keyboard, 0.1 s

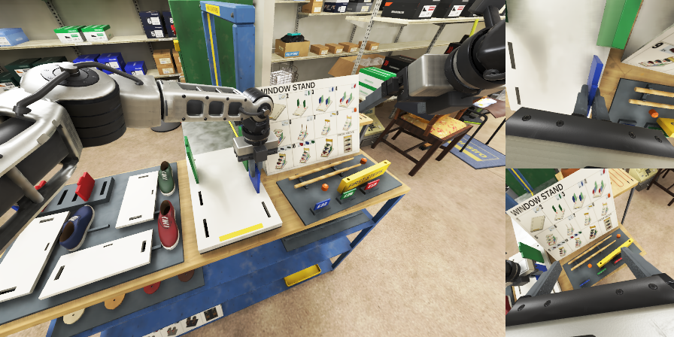R 282 159 343, 0 73 68, 100 0 0, 110. L 8 384 386, 0 100 0, 94 0 33, 8. Base. Camera 1340, 0 69 72, 100 0 0

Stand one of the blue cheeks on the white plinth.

L> z14
